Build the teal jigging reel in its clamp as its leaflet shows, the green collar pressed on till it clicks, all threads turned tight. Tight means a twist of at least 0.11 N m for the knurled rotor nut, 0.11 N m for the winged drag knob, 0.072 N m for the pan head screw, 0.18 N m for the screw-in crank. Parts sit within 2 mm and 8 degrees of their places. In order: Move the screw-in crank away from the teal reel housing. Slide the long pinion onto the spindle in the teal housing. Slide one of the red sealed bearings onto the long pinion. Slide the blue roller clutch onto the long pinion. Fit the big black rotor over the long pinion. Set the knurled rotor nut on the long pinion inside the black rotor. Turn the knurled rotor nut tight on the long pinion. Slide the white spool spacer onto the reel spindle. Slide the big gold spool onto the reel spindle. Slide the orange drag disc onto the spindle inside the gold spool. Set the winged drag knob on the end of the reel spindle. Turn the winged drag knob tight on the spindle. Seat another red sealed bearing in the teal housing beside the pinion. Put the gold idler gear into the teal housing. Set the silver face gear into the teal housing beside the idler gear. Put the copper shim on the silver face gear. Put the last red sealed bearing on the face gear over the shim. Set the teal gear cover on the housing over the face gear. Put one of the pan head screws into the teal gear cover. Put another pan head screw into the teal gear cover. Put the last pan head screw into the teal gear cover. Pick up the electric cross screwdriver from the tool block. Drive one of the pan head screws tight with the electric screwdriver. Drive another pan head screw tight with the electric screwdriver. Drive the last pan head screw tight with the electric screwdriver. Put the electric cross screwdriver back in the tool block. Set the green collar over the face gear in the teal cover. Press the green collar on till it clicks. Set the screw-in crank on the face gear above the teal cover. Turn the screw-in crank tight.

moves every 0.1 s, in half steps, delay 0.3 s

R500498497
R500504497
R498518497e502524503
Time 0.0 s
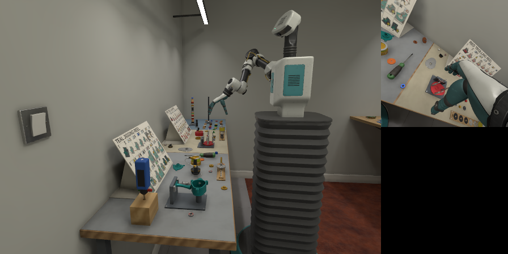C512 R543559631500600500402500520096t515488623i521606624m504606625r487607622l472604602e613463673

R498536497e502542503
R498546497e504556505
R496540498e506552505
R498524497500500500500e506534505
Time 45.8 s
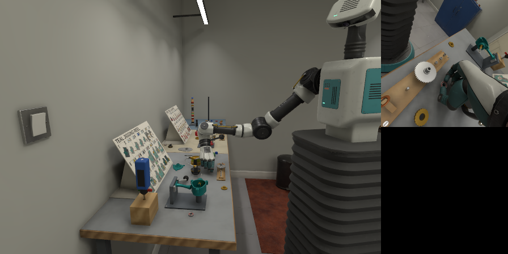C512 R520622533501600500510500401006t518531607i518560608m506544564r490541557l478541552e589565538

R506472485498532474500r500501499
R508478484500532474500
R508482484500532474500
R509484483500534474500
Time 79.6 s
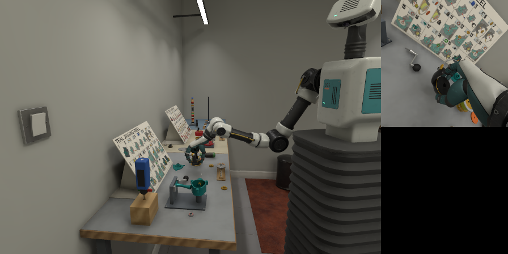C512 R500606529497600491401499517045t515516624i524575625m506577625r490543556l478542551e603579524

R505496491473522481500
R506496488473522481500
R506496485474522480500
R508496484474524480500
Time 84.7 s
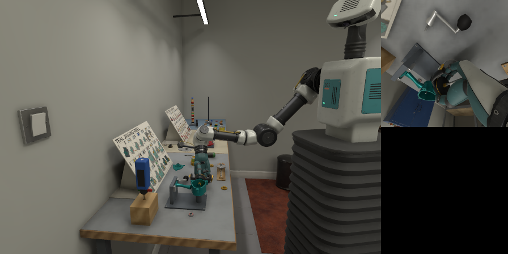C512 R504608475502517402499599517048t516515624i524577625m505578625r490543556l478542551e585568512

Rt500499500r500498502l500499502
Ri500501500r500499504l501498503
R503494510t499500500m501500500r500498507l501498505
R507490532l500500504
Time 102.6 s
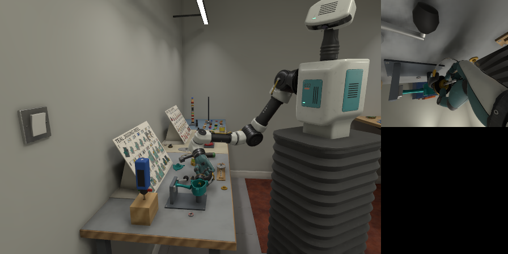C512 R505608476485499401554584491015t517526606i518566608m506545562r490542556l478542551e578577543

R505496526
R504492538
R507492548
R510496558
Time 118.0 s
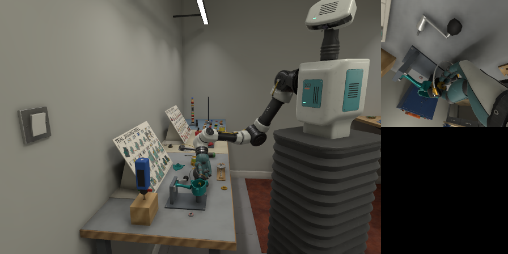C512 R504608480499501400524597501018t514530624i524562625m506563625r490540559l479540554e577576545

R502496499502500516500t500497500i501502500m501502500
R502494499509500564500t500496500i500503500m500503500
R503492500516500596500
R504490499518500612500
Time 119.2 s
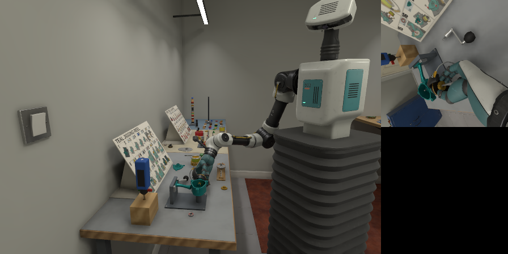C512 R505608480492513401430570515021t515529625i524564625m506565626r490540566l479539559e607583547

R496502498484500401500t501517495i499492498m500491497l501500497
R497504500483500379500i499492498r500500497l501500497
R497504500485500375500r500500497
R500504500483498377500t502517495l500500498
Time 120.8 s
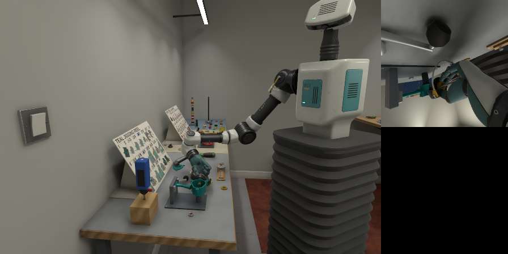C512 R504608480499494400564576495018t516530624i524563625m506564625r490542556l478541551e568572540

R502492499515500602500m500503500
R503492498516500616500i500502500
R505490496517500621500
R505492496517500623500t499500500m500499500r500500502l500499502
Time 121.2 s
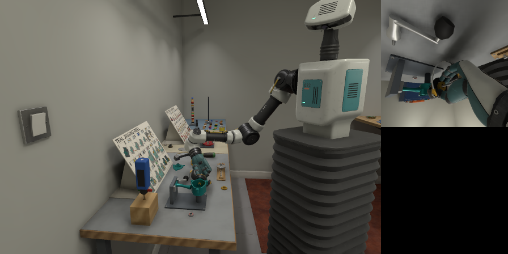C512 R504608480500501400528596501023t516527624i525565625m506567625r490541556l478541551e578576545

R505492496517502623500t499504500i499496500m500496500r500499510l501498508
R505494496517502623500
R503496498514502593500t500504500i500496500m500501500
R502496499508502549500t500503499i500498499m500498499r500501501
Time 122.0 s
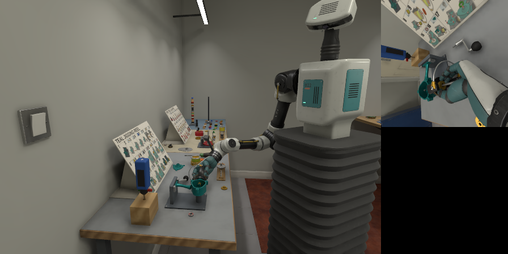C512 R505608480490514401422561516020t515530624i524564625m506566625r490541565l479539559e608583546

R498504501483500377500r500500497
R500504500483498377500t503517495r500500497l501501498
R502504499483498379500m499492498r500500497l500500498
R503502500485498385500
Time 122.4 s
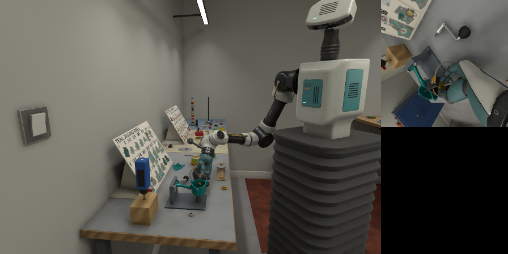C512 R504608480498506400485599506018t515530624i524562625m507564624r490540561l479540555e589579548

R504500499487498404500t502511497i499497499m500496499l500500499
R503498498493498445500t500502500i500499500m501500499r500500501l500500501
R503496498500498493500t500498500i500502500m501502499
R502494499507500545500t500497500i500503500m500502499
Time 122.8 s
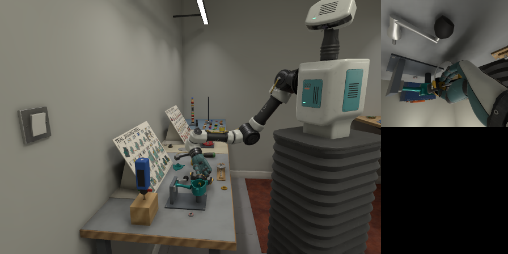C512 R504608480499496400557582496018t515530624i524562625m506564625r490540559l479540553e571573541

R503492498512500584500t501498500i500502500
R503492498515500607500m500501500
R505492496518500618500t500499500
R505492496517500623500m500502500
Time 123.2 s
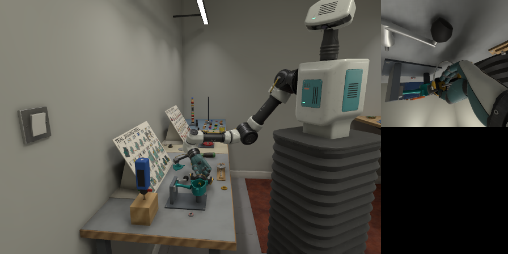C512 R504608480500499400541591499023t515528624i524565625m507566624r490540560l479540554e575575543

R505492496517500623500i499496500m500498501r500500506l500499505
R504492495517502623500
R504494495516502619500i500496500m500497501
R503494498512502584500t500503500i500499500m500500499
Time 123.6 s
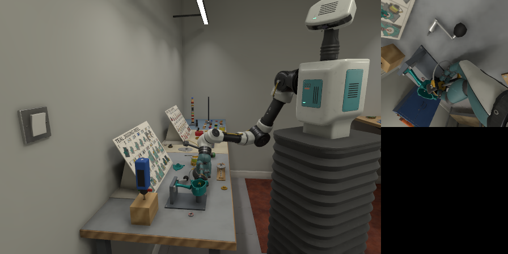C512 R505608480497510401462592510023t515528624i524565625m507566624r490540562l479539555e595581549

R502496499505502536500t501510498i499496498m499497498r500500498l501500499
R499496498494502469500t501515496i498493497m499494497r500500497l501500497
R496500498488500416500t501510497i499494498m500495498
R497502500485500385500i499493498m500494498r500500497l501500497
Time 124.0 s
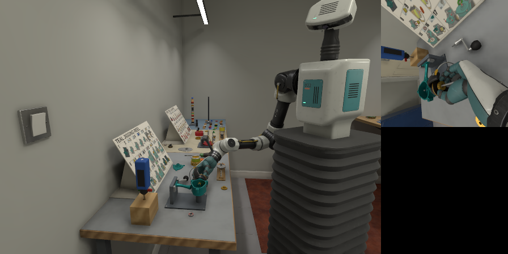C512 R505608480490514402419557517020t515529624i524564625m506565625r490540565l479539559e609583546

R497502500483500377500t502512497m500493498r500500497
R500504500483500377500t503514496i499493498r500500497l500500498
R500502500482498378500t503517495i499492498m500493498r500500497l500500498
R503502500482498382500l500501498
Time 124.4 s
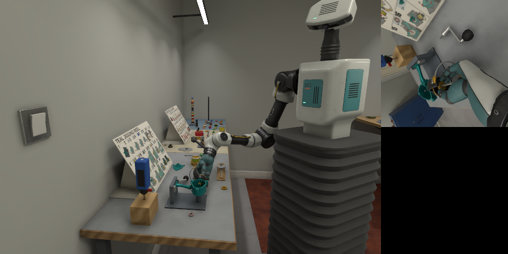C512 R504608480496508400472596509018t514530624i524562625m506564624r490540561l480539555e593580548

R503502500485498388500t502516495i499493498m500494498r500500498
R503500498489498417500t501508498i499497499m500497499r500500499
R503498498494498456500t500499500i500501500m500500499r500500501l500499501
R503496498501498512500t501497500i500503500m500502500
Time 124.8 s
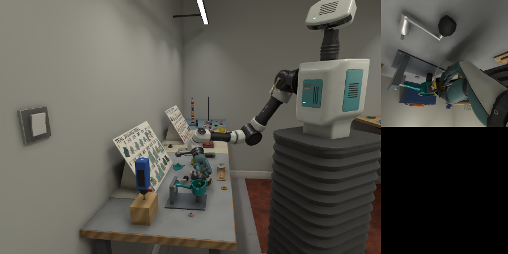C512 R504608480499497400549587497018t514530624i524562625m506563625r491540558l479540553e573574542

R502494499508500559500m500502500
R502492499514500593500t501498500
R503490498517500611500
R503490498519500619500
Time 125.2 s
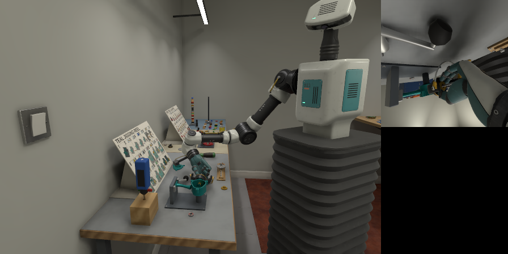C512 R504609480500497400551586497022t515528624i524564625m506565625r491540559l479539554e572574542

R505492496517500623500
R505492496517500623500t500503501i500496501m500496501r499500507l500500506
R506494498517502623500
R504494499516502609500t500504500i499500500m500501500
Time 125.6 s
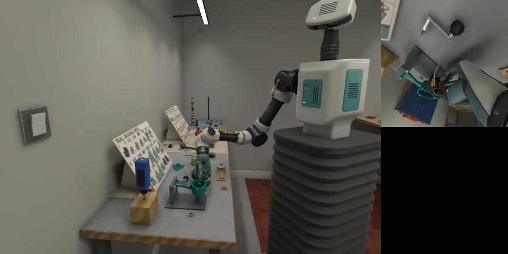C512 R504608480498508400476597509024t515527624i524565625m506566625r491540559l479539554e591580548

R503494498510502568500t500502500i499496499m500498499
R499496496502502516500t501508498i499492498m500493498r500501499l500500499
R496500498491502452500t501514496i499488497m500489496r500500497l501500497
R496500498485500405500t501518494i498487496m500488495
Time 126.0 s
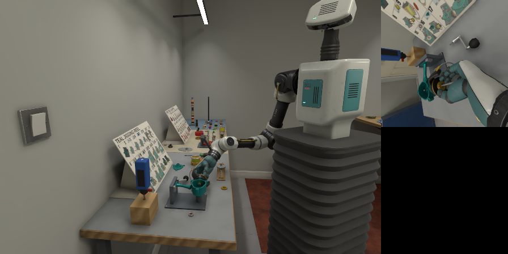C512 R505608480490515402420558517021t515529625i524565626m506566626r490540566l479539560e608583546

R497500500482500382500t502518494i498489496r500500497l501501497
R499502498483500377500t504518494m499490496r500500497
R500502500483498377500i498491497r500500497l501501498
R502502499483498379500r500500497l500500498
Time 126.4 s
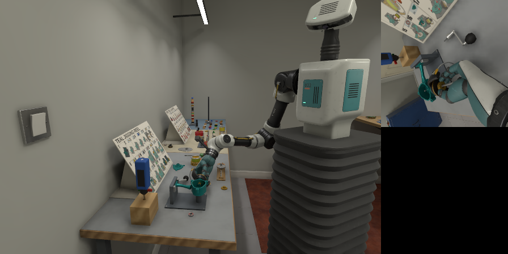C512 R504608480495510401458590511018t513530624i524561626m507563625r490540563l479539556e597581548

R502500499482498385500
R504500499485498395500m500492497r500501497l500500498
R504498499489498430500
Rt503516495i498492497m500493497r500501498l500501498
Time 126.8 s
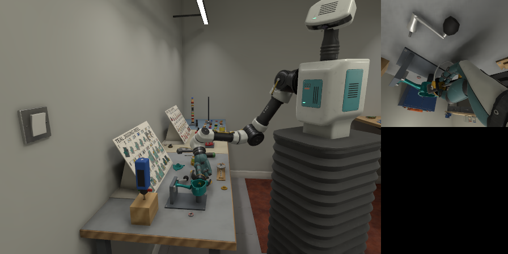C512 R504608480499499400538593499017t514529624i524561625m506563625r490540560l479540554e576575544

Rt503513497i499493498m500494498r500501498
R503496498500500500500l500501499
Rr500501499l500501499
Rt502513496i498493498r500502499
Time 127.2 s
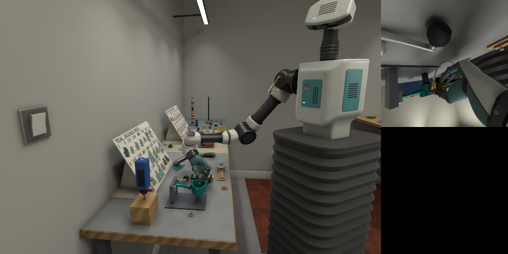C512 R505608480499494400564577495018t515529624i524562626m506563625r490541557l478541551e569572540

Rt501507498i499496499m500496499r500501500
Rt500501500i500499500m500499500r500499500l500499501
R502496499503500518500t500498500i500502500m500502500
R502494499509500554500t500496500i500504500m500504500r500499500
R502492499513500586500i500504500
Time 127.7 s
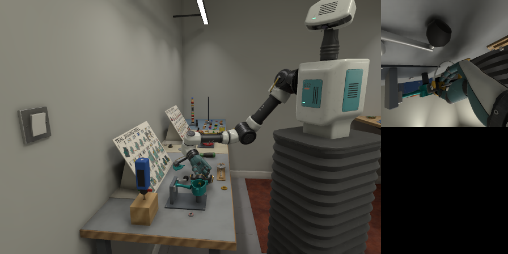C512 R505608480499494400564576495019t515529624i525562626m507564626r490542556l478541551e568572539

R503492498516500606500t500497500m500502500
R503492498518500618500m500502500
R504492499517500623500i500502500r500500501
R504492499517502623500t500506500i499493499m500494499r500499510l501498508
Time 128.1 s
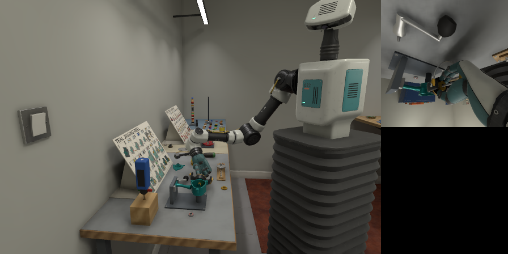C512 R504608480500502400521598502027t515525624i525567626m507567626r490541556l478541551e580577545

R506494498517502621500t500506500
R505496496517502613500t500505500i499493500m500497500
R503496498511502577500t500503499i499497499m500498499
R502498499505502529500t501509498i499494498m500495498r500500498l500501499
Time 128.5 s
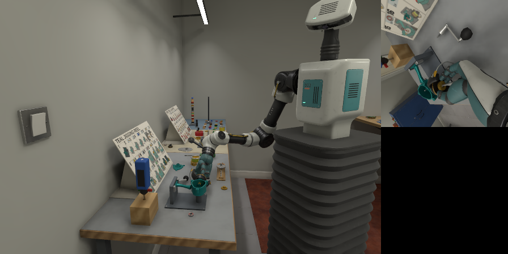C512 R505608480494512401442581513021t515528624i524564626m507565626r490540564l478539558e601582548

R498500497493502462500t501515495i498491496m499491496r500500497l501500497
R496500498484500411500t501513496l501501497
R496502501482500382500t502510497i499493498m500493497r500500497
R498504501483500377500t502511497r500500497l501501498
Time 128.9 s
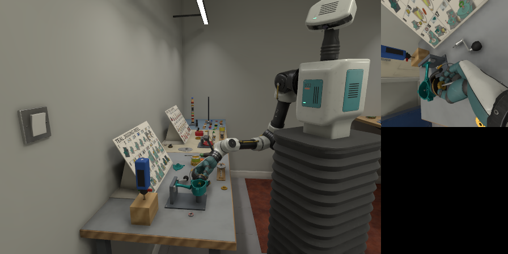C512 R505608480491514401425564516018t515530624i524563625m506565625r490540564l479539558e607583546

R500504500483500377500t502514496i499493498l500500498
R500502500483498379500t502517495i498493498m500493498r500500497l500500498
R503502500484498384500i498492498l500500498
R503502500484498391500t502516495i498493498
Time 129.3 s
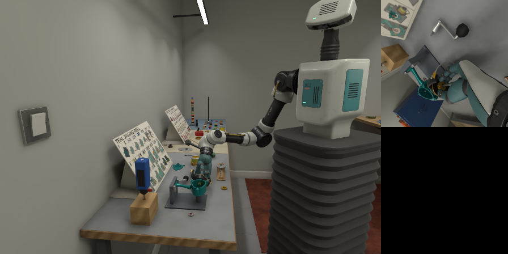C512 R504608480498505400494600505018t514529624i524562625m507563625r491540561l479540555e587579548

R504500499489498420500t501507498i500497499m500497499
R503496498495498461500t500499500i500501500m500501500r500500501l500500501
R502494499502498516500t500497500i500503500m500503500
R502494499509500564500t500497500i500503500m500503499
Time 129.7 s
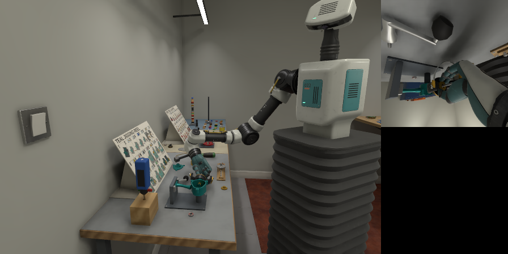C512 R504609480499495400561579495019t514529624i524562625m507564625r491540559l479540553e570573540

R503492500515500597500
R504492499517500611500
R503492498518500618500
R504492495518500622500t501500500i500502500r500500502l500500502
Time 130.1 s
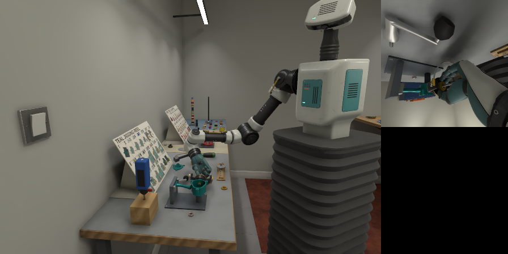C512 R504608480500500400533594500025t514526624i524565625m507567625r491540560l479540554e577576544

R505492496518500625500t501505500i499495500m500497501r499500506l500499506
R505492496517502623500t501504500
R504494499513502606500t500504501i500494500m500496501
R502496499509502564500t500501500i500497499m500499499
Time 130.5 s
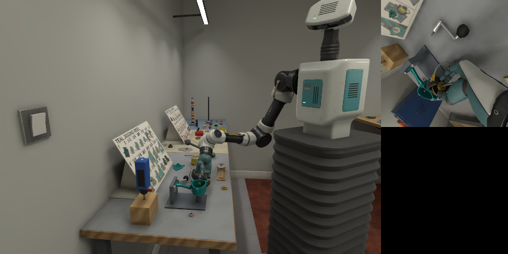C512 R505608480496511401454588512024t515527624i524565626m507567625r490540562l479539557e597581548

R499498498502502509500t501507498i499494498m499495498r500500499l501500499
R498498497491502446500t502514495i498491496m499492496r500500497l501500497
R496500498484500401500t502518494i498490496m499491496
R497502500481500381500i498490497m500492497r500500497l501500497
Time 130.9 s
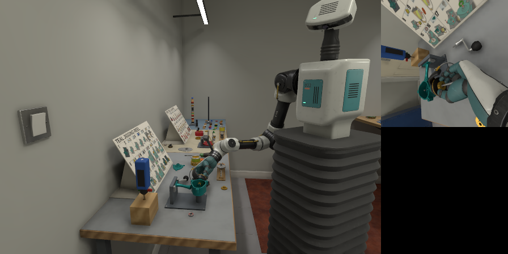C512 R505608480490514402421559517020t515529624i524563626m506565625r490540566l479539560e608584546

R498504501483500377500r500500497
R500504500483498377500l501501498
R502502499483498379500r500501497l500500498
R503502500485498385500
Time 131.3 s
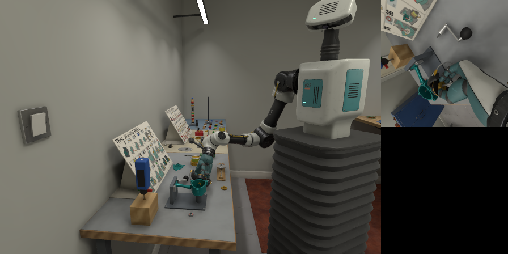C512 R504608480497507400480598507018t514530624i524562625m506564625r490540562l479539556e591580548

R504500499486498397500t502514496i499493498m500495498l500500499
R504498499489498433500t501505499i500498499m500498499r500500501
R503496498496498478500t500499500i500501500m500501500l501500501
R502494499506498534500t500497500i500503500m500503500
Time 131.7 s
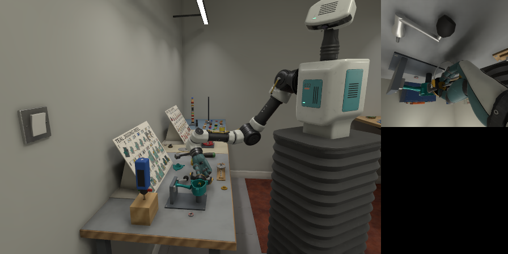C512 R504609480499497400554584497018t514530624i524561625m506564625r490541559l479539554e571574541

R502492499513500576500t500497500
R503492500515500602500
R504492499517500613500m500501500
R503492498517500621500
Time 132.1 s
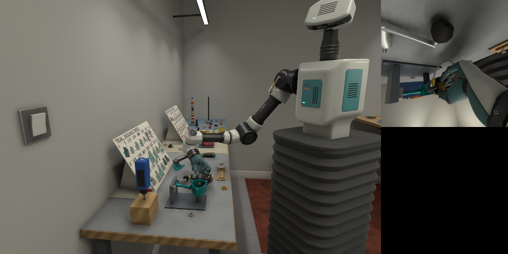C512 R504608480500498400545589499023t514527624i524565625m506566625r490541560l479539555e574575542

R505492496517502623500t501501500r500500504l500500503
R505492496517502623500t501505500i500495500m500496500r500500506l500500505
R505494496517502623500
R503494498515502595500t501504501i499500500m500496501
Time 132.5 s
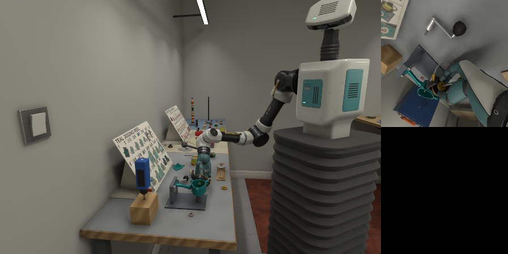C512 R504608480497509400468594510025t514526624i524565625m506567625r490540561l479539556e593580548

R502496499507502552500t500503499i499497499m500499499
R499498498499502488500t501510497i498493498m500496498r500500498l500500498
R496500498488500429500t501514495i499490497m500493496r500500497
R496502498484500391500t501511497i499492498m500494498r500500497l501500497
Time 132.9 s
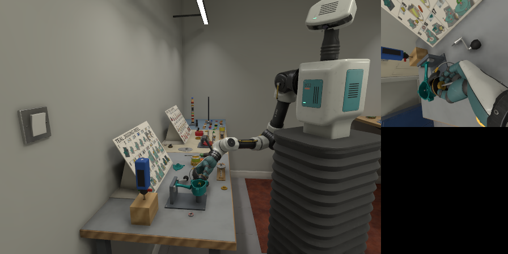C512 R505608480489514402419556517020t515530625i524564626m506565626r490541566l479539560e609584546

R497504500483500379500i499493498r500500497
R500504500483500377500t502513496r500500497l501501497
R500504500483498377500t502516495i498493497m499494497r500500497
R502502499483498379500t502518494i498492497m499494497r500500497l500500498
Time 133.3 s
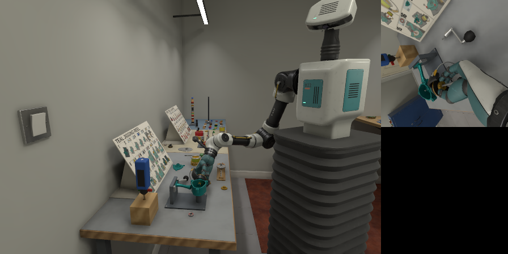C512 R504608480496509400465593510018t514530624i524562625m506564625r490540563l479539557e595581548

R504502499485498385500m500494498r500501497l500500498
R504500499486498407500l500500498
R504498499491498446500r500501498l500501498
Rt502513497i499495499m500496499r499501498
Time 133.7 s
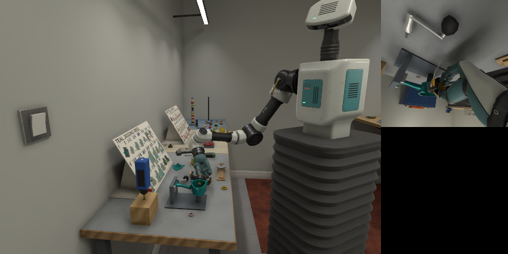C512 R504608480499498400544590498018t514530624i524561625m506563624r490541559l479540554e574575543

Rt502512497l500501499
Rt502514496i499494498m500495498r500501499l500501499
Rt502516495i499492497r500501499
Rt501512496i499494498m500496498
